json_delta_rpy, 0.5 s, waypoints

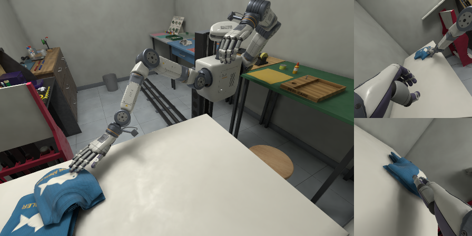R 272 -894 797, 14 -40 -91, 35 -84 42, 30, tips 56 104 74, 27 143 97, 4 154 102, -18 145 98, -40 123 85. L 370 -306 1143, 5 -25 -97, -13 96 -25, 22, tips 15 -28 124, 21 -66 125, 4 -65 125, -13 -67 121, -28 -68 109. Base. Camera 853 -847 1362, -70 42 -58, 54 84 -5

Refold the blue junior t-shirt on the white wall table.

{"right": {"position": {"x": 0.0, "y": 16.9, "z": -38.2}, "thumb": {"thumb_x": 0.1, "thumb_y": 0.2, "thumb_z": -0.8}, "index": {"index_x": -0.3, "index_y": -0.7, "index_z": 0.3}, "middle": {"middle_x": -0.1, "middle_y": 0.0, "middle_z": 0.1}, "ring": {"ring_x": 0.3, "ring_y": -0.2, "ring_z": 0.2}, "little": {"little_x": -0.1, "little_y": -0.8, "little_z": 0.6}}, "left": {"position": {"x": 0.2, "y": -0.1, "z": -0.7}, "grip": 0.24, "thumb": {"thumb_x": 0.1, "thumb_y": 0.6, "thumb_z": 0.2}, "index": {"index_x": 0.0, "index_y": -0.6, "index_z": 0.4}, "middle": {"middle_x": 0.0, "middle_y": -0.1, "middle_z": 0.0}, "ring": {"ring_x": 0.0, "ring_y": -0.1, "ring_z": 0.0}, "little": {"little_x": 0.1, "little_y": 0.5, "little_z": -0.1}}}
